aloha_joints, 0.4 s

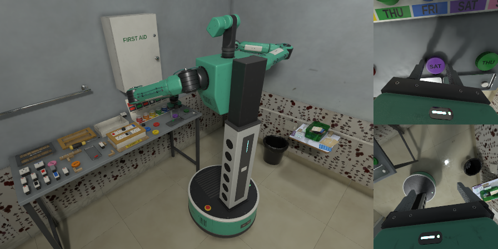R joints 105 80 -94 131 -81 97 -127, 404 -363 1075, 0 0 -100, -1 -100 0, 110. L joints 65 39 -95 106 -115 76 -111, 497 150 774, -1 -1 -100, -4 -100 1, 58. Torso joints 656. Base. Camera -866 780 1605, 75 -40 -53, -49 -87 -3
[1.139, 0.678, -1.658, 1.855, -1.999, 1.328, -1.940, 0.52, 1.837, 1.390, -1.634, 2.293, -1.411, 1.686, -2.223, 1.00, 0.656, 0.000, 0.000, 0.000]

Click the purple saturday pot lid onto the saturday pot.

[1.138, 0.677, -1.658, 1.852, -1.998, 1.328, -1.942, 0.34, 1.837, 1.390, -1.634, 2.293, -1.411, 1.686, -2.223, 1.00, 0.656, 0.000, 0.000, 0.000]
